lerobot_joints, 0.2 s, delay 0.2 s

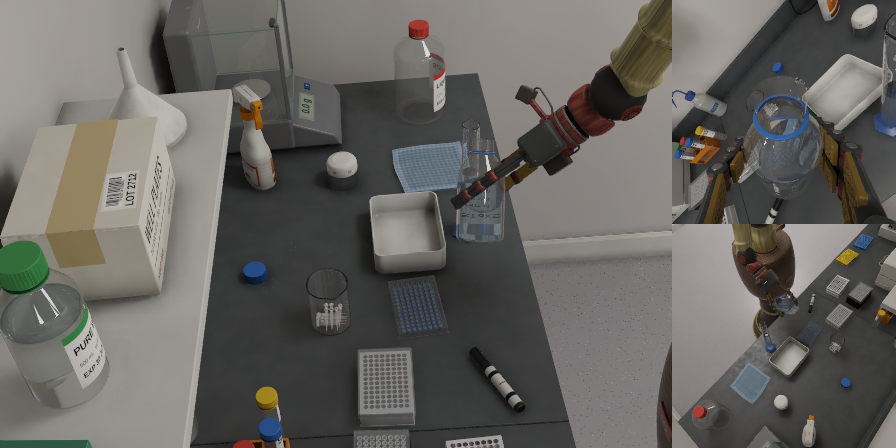R joints 52 6 19 131 107 38 72, 465 -292 216, 76 -1 -65, -45 -74 -51, 71. Torso joints 324. Camera 629 787 1132, 4 -75 -66, -100 2 -8
{"j1.pos": 52.3, "j2.pos": 6.4, "j3.pos": 19.4, "j4.pos": 130.8, "j5.pos": 106.9, "j6.pos": 38.2, "j7.pos": 71.7, "grip.pos": 54, "t1.pos": 323.8}

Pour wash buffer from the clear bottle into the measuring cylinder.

{"j1.pos": 53.5, "j2.pos": 4.3, "j3.pos": 26.8, "j4.pos": 129.9, "j5.pos": 111.7, "j6.pos": 41.3, "j7.pos": 46.8, "grip.pos": 47, "t1.pos": 323.8}
